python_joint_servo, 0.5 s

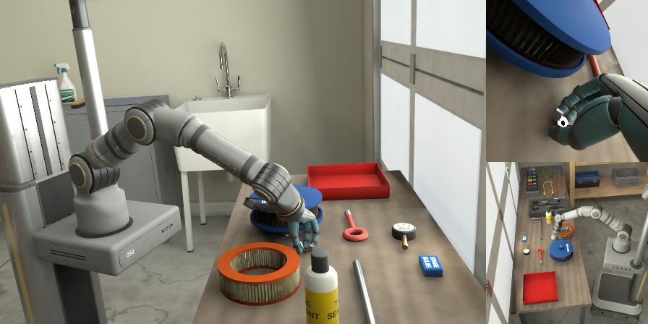R joints 9 52 8 67 36 57 -95, 594 69 12, 0 0 -100, 31 95 0, 15, tips 12 25 104, 19 52 105, 3 54 105. Torso joints 443. Base. Camera 941 -830 495, -46 85 -27, 89 45 -8
arm.servo_j([0.155, 0.907, 0.145, 1.170, 0.620, 0.994, -1.661])
arm.gripper.move(0.015)
arm.move_thumb(0.012, 0.025, 0.104)
arm.move_index(0.019, 0.052, 0.105)
arm.move_middle(0.003, 0.054, 0.105)
torso.move(0.443)
base.move(0.000, 0.000, 0.000)

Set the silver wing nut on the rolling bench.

arm.servo_j([0.156, 0.909, 0.145, 1.171, 0.620, 0.993, -1.662])
arm.gripper.move(0.026)
arm.move_thumb(0.013, 0.022, 0.104)
arm.move_index(0.017, 0.058, 0.105)
arm.move_middle(0.003, 0.060, 0.106)
